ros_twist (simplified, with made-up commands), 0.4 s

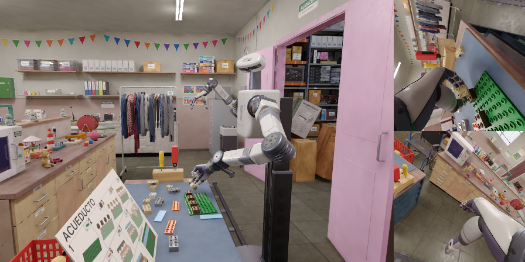R 340 -477 451, 0 0 -100, 100 0 0, 96, tips 15 -12 123, 21 106 124, 4 106 125, -13 107 122, -28 104 102. L 417 190 72, 65 8 -75, -13 99 0, 26, tips 15 -26 124, 24 -67 125, 6 -66 125, -10 -41 57, -22 -41 52. Base. Camera 491 1399 522, -7 -99 -13, -100 7 0

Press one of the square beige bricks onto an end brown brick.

right_twist: {linear: {x: 0.000, y: 0.000, z: 0.000}, angular: {x: 0.00, y: 0.00, z: 0.00}}
right_gripper: {position: 0.096}
right_thumb: {thumb_x: 0.000, thumb_y: 0.000, thumb_z: 0.000}
right_index: {index_x: 0.000, index_y: 0.000, index_z: 0.000}
right_middle: {middle_x: 0.000, middle_y: 0.000, middle_z: 0.000}
right_ring: {ring_x: 0.000, ring_y: 0.000, ring_z: 0.000}
right_little: {little_x: 0.000, little_y: 0.000, little_z: 0.000}
left_twist: {linear: {x: 0.027, y: 0.009, z: 0.020}, angular: {x: -0.09, y: 0.70, z: 0.00}}
left_gripper: {position: 0.011}
left_thumb: {thumb_x: 0.000, thumb_y: 0.000, thumb_z: 0.000}
left_index: {index_x: 0.000, index_y: 0.000, index_z: 0.000}
left_middle: {middle_x: 0.000, middle_y: 0.000, middle_z: 0.000}
left_ring: {ring_x: 0.000, ring_y: 0.000, ring_z: 0.000}
left_little: {little_x: 0.000, little_y: 0.000, little_z: 0.000}
cmd_vel: {linear: {x: 0.000, y: 0.000}, angular: {z: 0.000}}
